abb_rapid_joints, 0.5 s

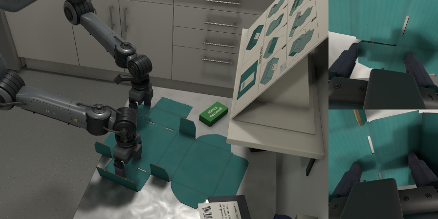R joints 4 0 -18 78 -10 -81 28, 425 -116 15, 1 0 -100, 1 -100 0, 94. L joints -14 3 -18 96 0 -81 19, 325 136 17, 0 -3 -100, 2 -100 3, 94. Torso joints 581. Base. Camera 879 -754 990, -33 65 -68, 89 46 1
T_ROB_R: MoveAbsJ [4.0,0.4,-18.4,77.9,-10.1,-81.2,27.6], vmax, fine, tool0;
T_ROB_R: g_MoveTo 94.0;
T_ROB_L: MoveAbsJ [-13.6,2.8,-18.0,95.7,-0.1,-81.4,19.3], vmax, fine, tool0;
T_ROB_L: g_MoveTo 94.0;
Set_torso [580.6];
Set_base [0.0,0.0,0.0];

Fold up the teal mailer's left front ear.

T_ROB_R: MoveAbsJ [3.7,0.7,-18.9,76.6,-9.9,-79.6,27.7], vmax, fine, tool0;
T_ROB_L: MoveAbsJ [-12.3,3.3,-25.0,103.6,2.3,-89.9,23.6], vmax, fine, tool0;
Set_torso [579.5];
Set_base [0.1,-0.1,0.0];
